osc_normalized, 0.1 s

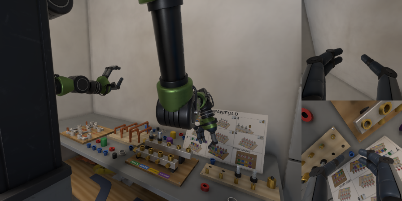R 571 -199 141, 23 10 -97, 50 84 20, 33, tips 0 -26 146, 12 24 147, -12 24 147. L 394 221 479, 88 0 47, 47 0 -88, 44, tips 0 31 145, 12 -30 147, -12 -30 147. Base. Camera -195 -395 481, 81 56 -17, 57 -82 0

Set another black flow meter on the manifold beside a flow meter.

[0.012, -0.121, -0.030, -0.035, 0.062, 0.209, 0.47, 0.000, 0.000, 0.000, 0.000, 0.000, 0.000, 0.000, 0.000, 0.000, 0.000, 0.000, 0.000, 0.000, 0.000, 0.000, 0.29, 0.000, 0.000, 0.000, 0.000, 0.000, 0.000, 0.000, 0.000, 0.000, 0.000, 0.000, 0.000]
